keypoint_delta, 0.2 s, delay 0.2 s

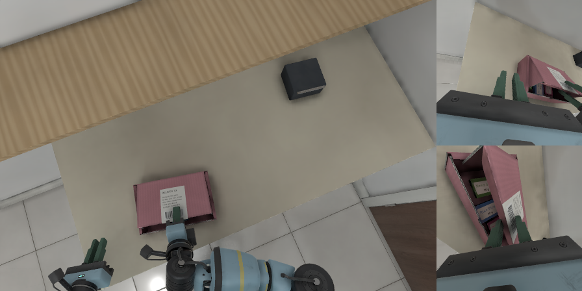R -111 937 23, -14 71 69, -14 -70 70, 27. L -325 913 -56, 0 60 80, 95 -25 18, 14. Base. Camera 1069, 1 97 24, 100 -1 0

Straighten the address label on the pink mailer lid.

R500500501517549413501518502 L497499501504503497504504497 B500500500
